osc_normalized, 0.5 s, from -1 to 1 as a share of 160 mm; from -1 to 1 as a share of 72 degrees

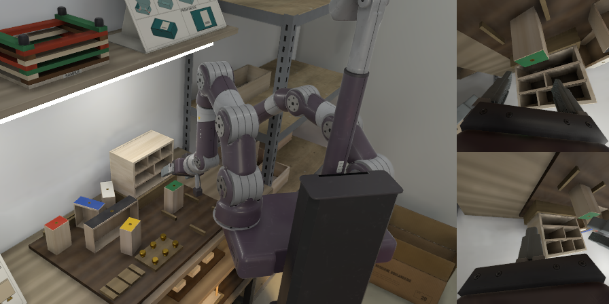R 568 178 169, 17 71 -69, -97 23 0, 0. L 430 308 163, 67 32 -67, -18 94 28, 80. Base. Camera -866 490 1042, 83 -23 -51, -22 -97 8

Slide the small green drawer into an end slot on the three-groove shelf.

[0.000, 0.002, -0.001, 0.000, 0.000, 0.000, 0.99, -0.035, -0.019, -0.049, -0.025, 0.225, -0.182, -0.71, 0.000, 0.000, 0.000]
